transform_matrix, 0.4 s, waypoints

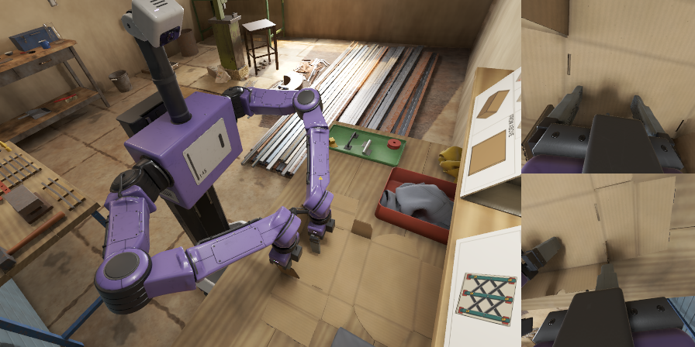R 472 -146 95, 0 0 -100, 3 -100 0, 0. L 520 23 16, 9 0 -100, 4 -100 0, 90. Base. Camera 649 -418 815, -44 56 -71, 85 51 -13
right matrix: 1.000 0.029 0.000 0.472 0.029 -1.000 0.000 -0.146 0.000 0.000 -1.000 0.095; gripper: 0.000
left matrix: 0.995 0.039 0.090 0.520 0.039 -0.999 0.003 0.023 0.090 0.000 -0.996 0.016; gripper: 0.090
base: 0.000 0.000 0.000

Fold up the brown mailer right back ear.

right matrix: 1.000 0.028 -0.001 0.525 0.028 -1.000 0.000 -0.182 -0.001 0.000 -1.000 0.105
left matrix: 0.996 0.039 0.086 0.519 0.039 -0.999 0.003 0.024 0.086 0.000 -0.996 0.000
